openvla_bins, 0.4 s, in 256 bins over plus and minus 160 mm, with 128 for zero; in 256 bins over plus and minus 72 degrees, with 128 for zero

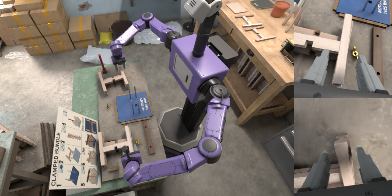R -212 -238 1305, 2 55 83, 93 -32 19, 51. L -93 282 898, -17 -22 96, 96 -23 12, 50. Base. Camera 1042, -2 -56 -83

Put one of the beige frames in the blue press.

128 131 131 128 128 128 137 128 128 128 128 128 128 137 128 128 128
